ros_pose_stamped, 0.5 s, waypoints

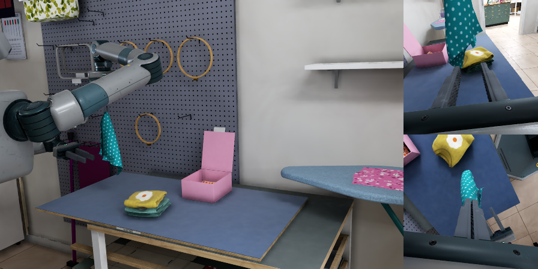R 546 -68 444, -1 0 -100, -78 62 0, 2. L 548 80 204, -1 -98 -21, -100 1 0, 42. Base. Camera -732 -1299 657, 84 50 -20, 50 -86 -4
right_pose: {position: {x: 0.5462, y: -0.0685, z: 0.4439}, orientation: {x: 0.433, y: -0.901, z: 0.001, w: 0.003}}
right_gripper: {position: 0.0016}
left_pose: {position: {x: 0.5482, y: 0.0803, z: 0.2043}, orientation: {x: 0.545, y: -0.554, z: 0.443, w: 0.448}}
left_gripper: {position: 0.0418}
base: {forward: 0.0000, left: 0.0000, turn_left: 0.000}

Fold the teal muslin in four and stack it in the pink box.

right_pose: {position: {x: 0.5457, y: -0.0687, z: 0.4434}, orientation: {x: 0.381, y: -0.925, z: 0.002, w: -0.002}}
right_gripper: {position: 0.0000}
left_pose: {position: {x: 0.5490, y: 0.0786, z: 0.2071}, orientation: {x: 0.548, y: -0.551, z: 0.444, w: 0.446}}
base: {forward: 0.0000, left: -0.0001, turn_left: 0.000}
